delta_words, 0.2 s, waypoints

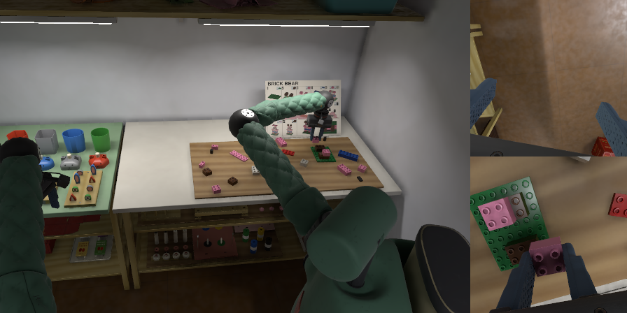R 452 975 1551, -1 100 -1, -100 -1 -4, 30. L -474 745 714, 0 100 0, -18 0 -98, 110. Base. Camera 1071, 3 58 81, 100 -6 0

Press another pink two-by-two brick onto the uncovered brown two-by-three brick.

R right 37 down 15 away 12 tipaway 0 close 30 L right 0 tipaway 0 B500500500
